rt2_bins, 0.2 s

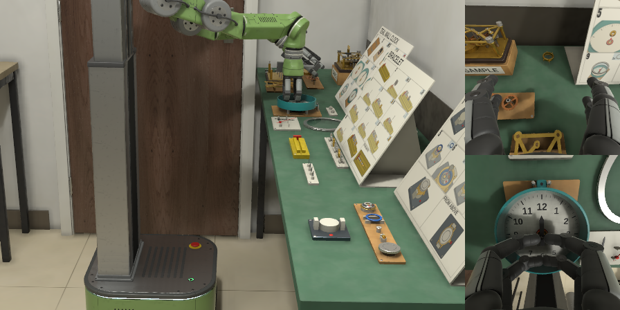R 470 12 35, 0 0 -100, 1 -100 0, 5, tips 19 -10 131, 18 10 132, -18 6 129, -18 -6 129. L 591 329 95, 82 -3 -57, -4 -100 0, 126, tips 18 79 144, 18 -79 144, -18 -79 144, -18 79 144. Base. Camera 268 -2130 587, 0 94 -33, 100 0 2

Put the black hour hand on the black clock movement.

0 128 127 126 128 128 128 255 128 128 128 128 128 128 128 128 128 128 128 128 128 128 128 128 128 128 0 128 128 128 128 128 128 128 128 128 128 128 128 128 128 128
